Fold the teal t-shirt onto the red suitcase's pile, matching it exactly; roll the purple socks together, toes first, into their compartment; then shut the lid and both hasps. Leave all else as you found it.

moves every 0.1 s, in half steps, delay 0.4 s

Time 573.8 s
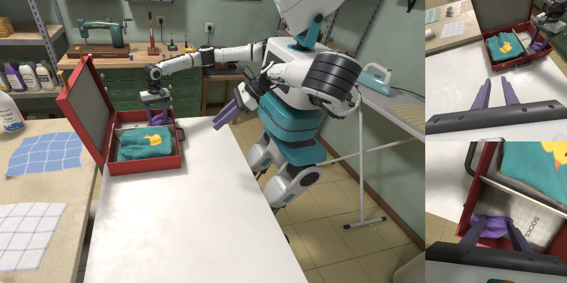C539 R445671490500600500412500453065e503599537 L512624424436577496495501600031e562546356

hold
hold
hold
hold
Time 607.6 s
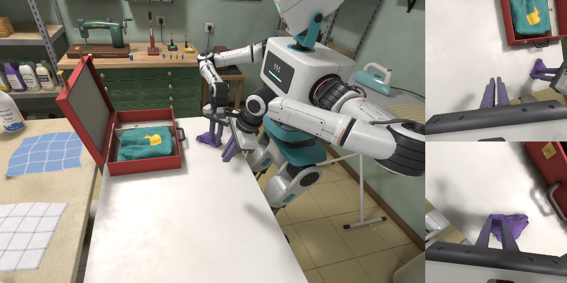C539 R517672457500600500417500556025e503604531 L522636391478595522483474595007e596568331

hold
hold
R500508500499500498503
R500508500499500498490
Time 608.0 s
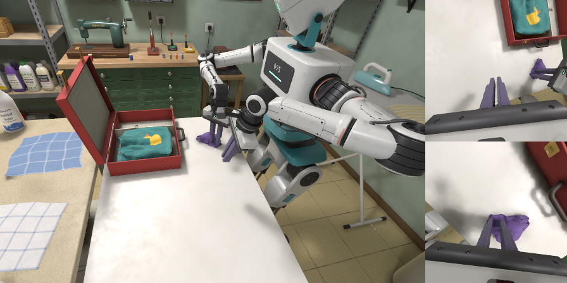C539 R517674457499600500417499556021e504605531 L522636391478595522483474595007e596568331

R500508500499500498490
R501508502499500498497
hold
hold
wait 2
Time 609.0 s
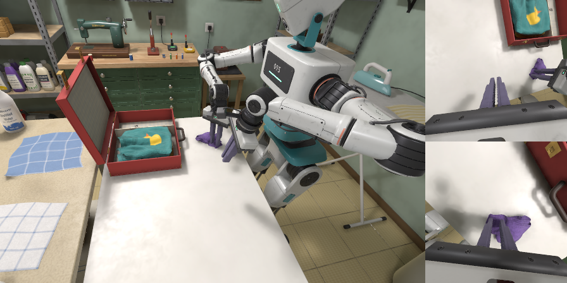C539 R517674457500600499417500556020e504605531 L522636391478595522483474595007e596568331

hold
R501506502
hold
R501506502499500498497
hold
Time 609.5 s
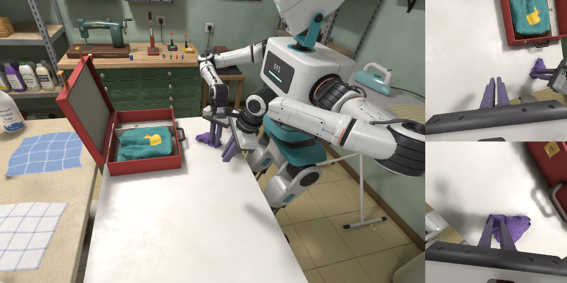C539 R517674457499600499417500556017e504605531 L522636391478595522483474595007e596568331

R501504502502500499500
hold
hold
R501506502499500498497
hold
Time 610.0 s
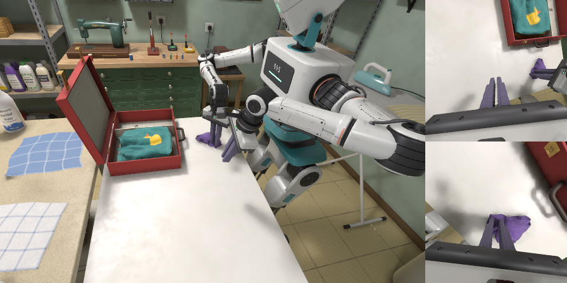C539 R517674457499600499417500556014e504605531 L522636391478595522483474595007e596568331

R501504502500500500500
R501504502500500500497
hold
hold
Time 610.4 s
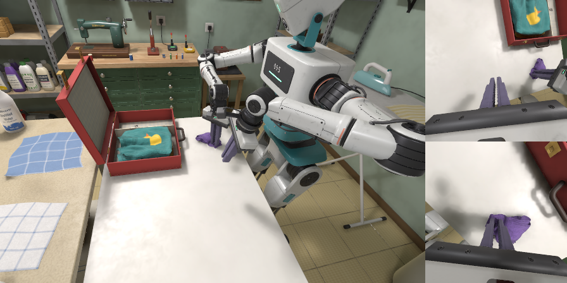C539 R517674457500600499417500556012e504605531 L522636391478595522483474595007e596568331

R500504500502500499497
hold
hold
hold
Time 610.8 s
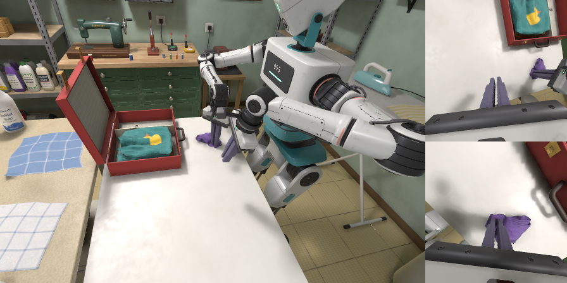C539 R517674457499600499417500556008e504605531 L522636391478595522483474595007e596568331

R503498501501502502506
R503494501502502503516
R502492499503500505500
R502490499503500505526
R502490499503500505500
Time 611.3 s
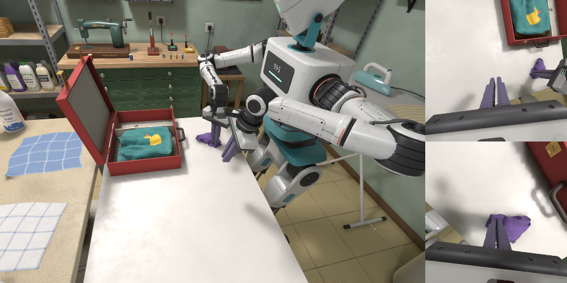C539 R517674457500600500417500556004e504605531 L522636391478595522483474595007e596568331

R503492498503500505511
R505494497
R507494496501500502507
R507494496
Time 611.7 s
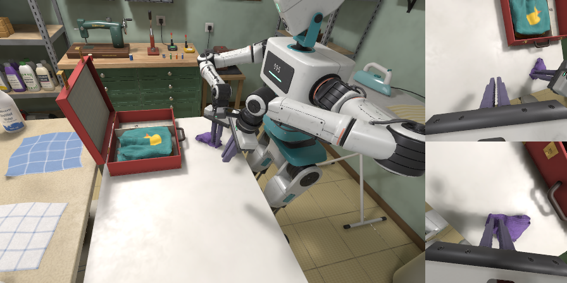C539 R518672457496600502417496556025e503604529 L522636391478595522483474595007e596568331

R504496495
R501500497
R500502500
R501506502
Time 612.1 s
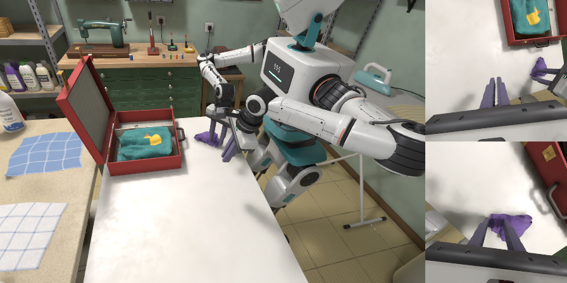C539 R519671456494600503418493556043e503603526 L522636391478595522483474595007e596568331

R500508500
R500512500
R500514500
R500516500
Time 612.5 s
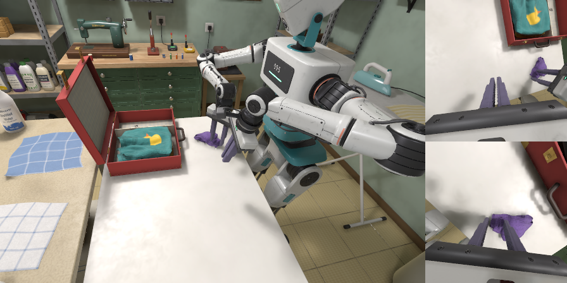C539 R519671456494600503418493556043e503603526 L522636391478595522483474595007e596568331

R500516500
R500510500
hold
hold
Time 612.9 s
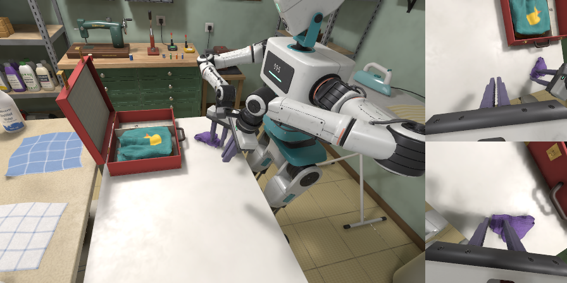C539 R519673456494600503418493556043e503605526 L522636391478595522483474595007e596568331

hold
hold
hold
hold
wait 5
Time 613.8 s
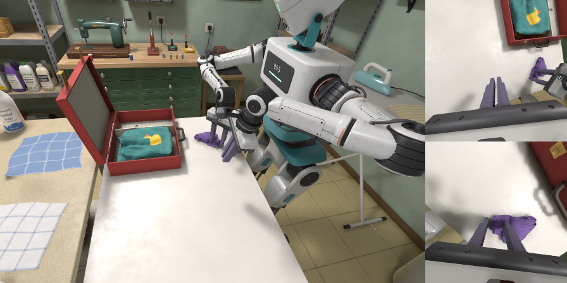C539 R519675456493600503418493556043e503605526 L522636391478595522483474595007e596568331

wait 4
R500504500499500498495
R498504501
R497504502
R495502503
R493502504
R496504505500500500495
R496502505
R496502505500500500495
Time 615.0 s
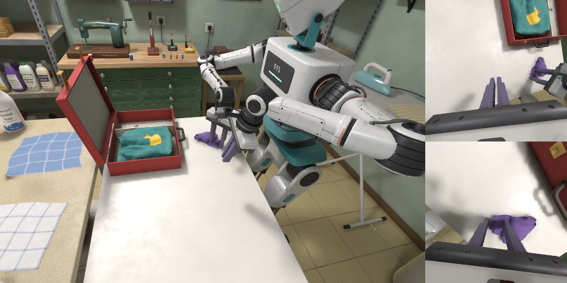C539 R519675456494600503418493556040e503605526 L522636391478595522483474595007e596568331

R495502503
R495502503500500500495
R495502503
R495502503499500498495
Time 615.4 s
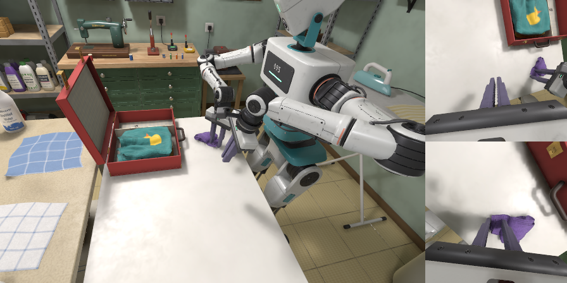C539 R518675457494600503418493556028e503605527 L522636391478595522483474595007e596568331

R494502506
R494502506500500500495
R495502503
R497502502500500500496
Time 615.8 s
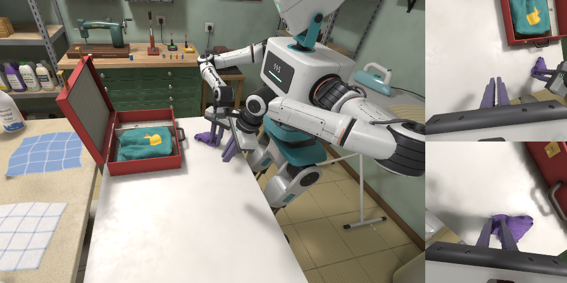C539 R517675457494600503418493556018e503605528 L522636391478595522483474595007e596568331

R495502503
R497502502500500500497
hold
hold
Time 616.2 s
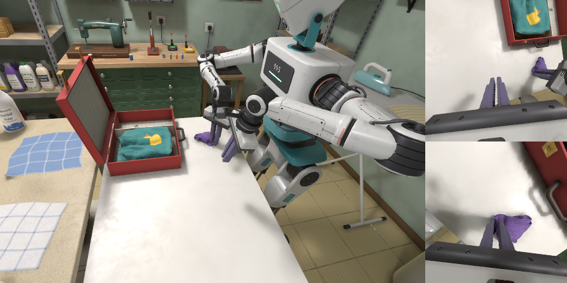C539 R516674458494600503418493556008e503605529 L522636391478595522483474595007e596568331

R500500500
R498488501502502499500 L499500503499502498500
R495476503501504497500 L500500504497502499503
R492470507501506497500 L501502506
R493468508502506496500 L501502509500502500505
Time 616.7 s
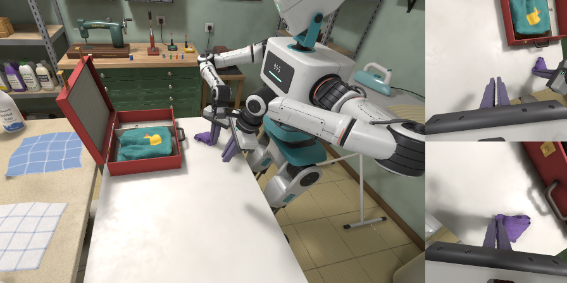C539 R515674458494600503418493556005e503605529 L522636391478595522483474595007e596568331

R492470509502506496500 L500502512499504498500
R491472512503506498500e495478507 L501504513
R490474515502506499500 L500504516500502500500
R490476515501506497500 L501504518500502500504
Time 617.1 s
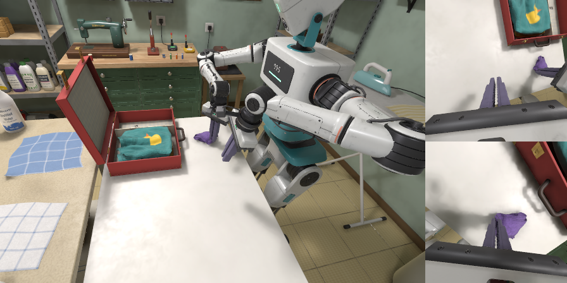C539 R514669459496600504419494559005e503603530 L522636392478595521484476596012e595567332

R488478516499512498500 L499504519499502498500
R487478517497518499500 L499504522499504498500
R484478521497520499500 L499504522
R482478524496520500500 L500504523500502500504
